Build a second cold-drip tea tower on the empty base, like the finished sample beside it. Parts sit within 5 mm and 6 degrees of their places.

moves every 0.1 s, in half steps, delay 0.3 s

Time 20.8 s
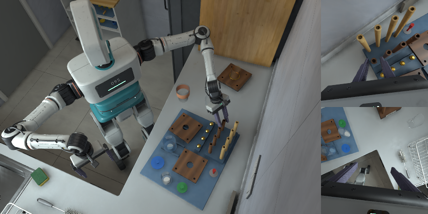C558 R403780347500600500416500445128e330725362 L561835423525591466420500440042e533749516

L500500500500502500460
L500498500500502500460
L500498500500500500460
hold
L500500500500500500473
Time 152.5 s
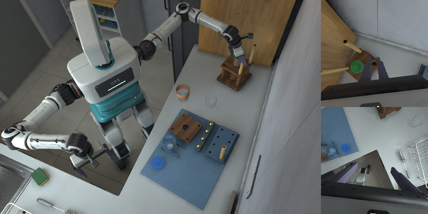C558 R403780347500600500416500445128e330725362 L598799507542591502505500400019e511737552

L498490500
L490474498
L478452499
L468430499
L463428490500502500506e488500510
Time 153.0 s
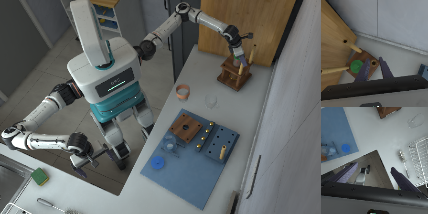C558 R403780347500600500416500445128e330725362 L598798507542591502505500400036e511737552

L464444474500506500500e497506504
L464468448500510500500e509506493
L460490419500514502500e523510481
L459504400502516502500e535516471
L462512395502520502500
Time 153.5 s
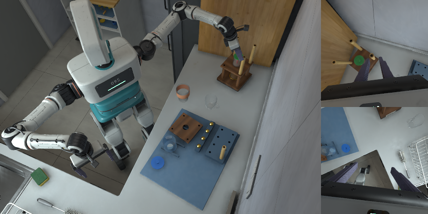C558 R403780347500600500416500445128e330725362 L589782502542591500502500400036e508735554

L464516393500522502500
L464516393498524502500
L464518393500526502500
L465518391500528502500
L464518393500528502500
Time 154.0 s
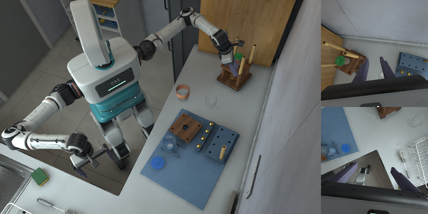C558 R403780347500600500416500445128e330725362 L578784475540591493484500401042e517740546

L464520393500528502500
L464520393500528502500
L464520393500530502500
L464522395502530502500e521530416
L466524395502528502500
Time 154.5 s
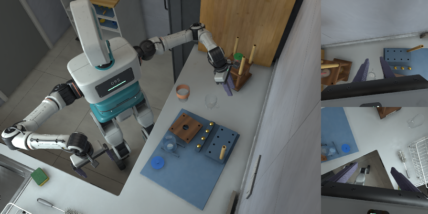C558 R403780347500600500416500445128e330725362 L568789445536592484459500409042e529752528

L466522393500526502500
L466526395502526502500
L468528396502526502500
L468532398500524502500
L471536400500522500500
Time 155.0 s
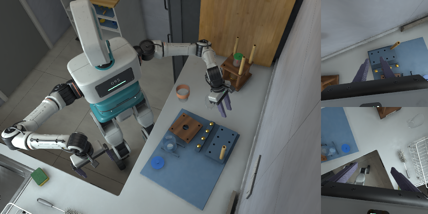C558 R403780347500600500416500445128e330725362 L558795416528593477436500423042e535761503

L477542405500518500500
L482544420500514500500
L492542446500510500500
L500532472498506500500
L502518488
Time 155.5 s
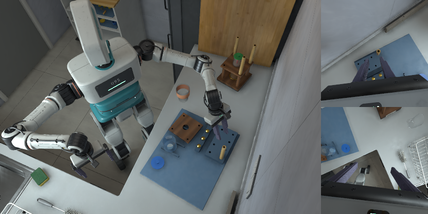C558 R403780347500600500416500445128e330725362 L551805389521594474422500438042e532766480

hold
L500500500500500500500
hold
hold
hold
hold
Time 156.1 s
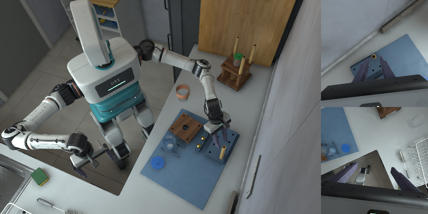C558 R403780347500600500416500445128e330725362 L550811383520594473419500441042e530768474

L505516495
L510534489
L512556486
L517566482
L515558482
L510542487
L503522494
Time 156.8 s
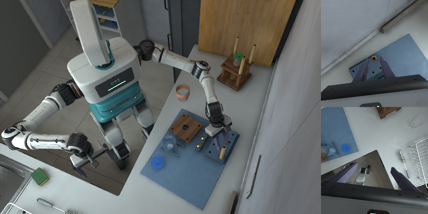C558 R403780347500600500416500445128e330725362 L552818381520594473419500441042e529770473

hold
L500498500
L502498500500500500460
L502500500500500500460
L500500500500500500460
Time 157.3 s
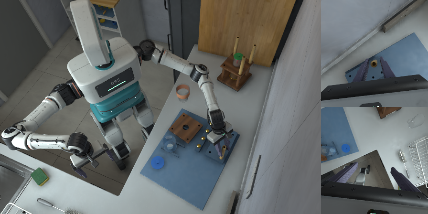C558 R403780347500600500416500445128e330725362 L554828378520594473419500441042e527773470

hold
hold
L500500500500500500481
L500498500
L500486500
